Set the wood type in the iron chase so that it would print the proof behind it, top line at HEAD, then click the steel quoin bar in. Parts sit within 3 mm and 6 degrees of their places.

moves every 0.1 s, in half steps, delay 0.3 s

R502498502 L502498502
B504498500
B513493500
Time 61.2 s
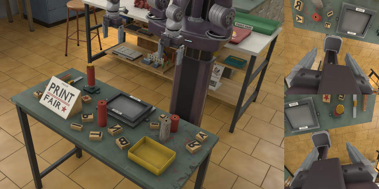C534 R470661615500600500419500558094e501545636 L543661561501600501419500558094e576546581

B525486499
B537479499
B545475499
L491502496 B550472499
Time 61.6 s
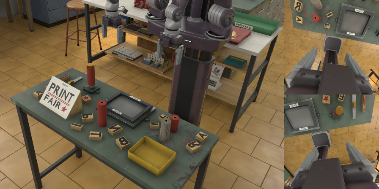C534 R467660614499600500419499558094e499545635 L541660560500600500419500558094e574546580

B550472499
B548474499
B541477499
B533482499
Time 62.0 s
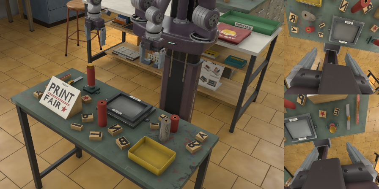C534 R444661604500600500419500558094e479545626 L518661549501600501419500559094e554546571

B522488499
hold
hold
hold
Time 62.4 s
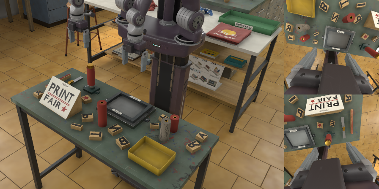C534 R426662596500600500419500559094e460545618 L500661541501600501419501559094e535546562

hold
hold
hold
hold
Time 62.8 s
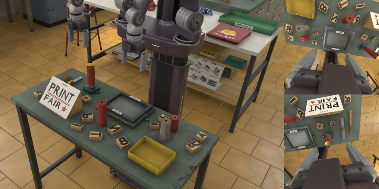C534 R427661597499600500419500559094e458545617 L500661541500600500419500559094e533546561

hold
hold
R506506491500500500480 L515508495500504500480
R504520473 L527520482500510500500
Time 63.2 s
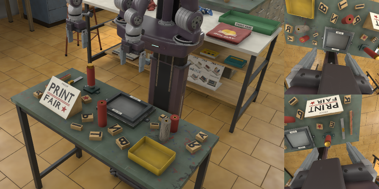C534 R426661596500600500419500559094e457545617 L499661540501600501419500559094e532546561

R505540446500496500500 L548540463500530500500
R510556422500492500500 L573558448500552500500
R514572399500488500500 L597576435504572497500
R516588380498484500500 L615590425507588496500
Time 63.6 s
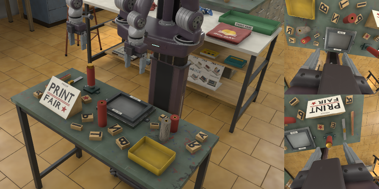C534 R426665592500600500419500558074e456547614 L503664538501600501424500565074e532547559

R516592374498482500500 L620596420508594498500
R518592374498484500500 L622596419507596503500
R516594374496484501500 L622594421503596505500
R517594376496482501500 L622594421500596508500
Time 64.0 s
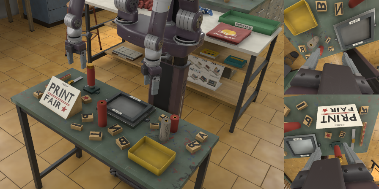C534 R429682568500600501413500550074e450561595 L524682523502600505471496596074e534556541

R517592378496484501500 L619594424500592508500
R515592378496486501500 L617592424497590507500
R512580391496488501500 L605580433495574503500
R510564412496492501500 L585564447492552502500
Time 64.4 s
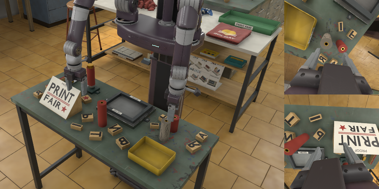C534 R432703541500600501408500539074e450584575 L550703505500600508542492590074e549575518

R506544441 L558544463488530501500
R501526467 L534524479485512499500
R499510486 L517508492
R499502496 L506500499495500497500
